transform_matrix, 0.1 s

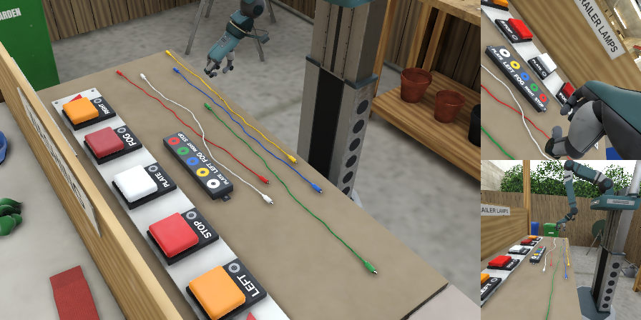R 414 -50 212, 4 -15 -99, 100 2 3, 13, tips 16 25 106, 18 64 106, 6 44 73. Base. Camera 1110 1033 1005, -43 -60 -67, -81 59 0
matrix: -0.020 0.999 0.037 0.414 0.989 0.025 -0.147 -0.050 -0.148 0.034 -0.988 0.212; gripper: 0.013; thumb: 0.016 0.025 0.106; index: 0.018 0.064 0.106; middle: 0.006 0.044 0.073
base: 0.000 0.000 0.000

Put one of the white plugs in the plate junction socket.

matrix: 0.054 0.998 0.030 0.440 0.978 -0.047 -0.201 -0.111 -0.199 0.040 -0.979 0.214; gripper: 0.015; thumb: 0.018 0.026 0.106; index: 0.017 0.067 0.108; middle: 0.006 0.043 0.075
